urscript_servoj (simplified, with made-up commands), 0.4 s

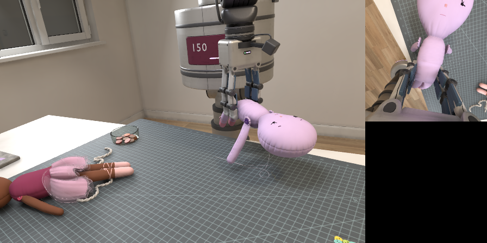R joints -28 54 121 -2 5 -22, 359 175 128, 0 0 -100, 79 -61 0, 49. Torso joints 208. Camera 949 370 339, -79 -49 -36, -49 87 -11
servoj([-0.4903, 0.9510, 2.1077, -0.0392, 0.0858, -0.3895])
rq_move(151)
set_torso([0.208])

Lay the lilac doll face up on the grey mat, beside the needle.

servoj([-0.4939, 0.9507, 2.1126, -0.0050, 0.0833, -0.4191])
rq_move(159)
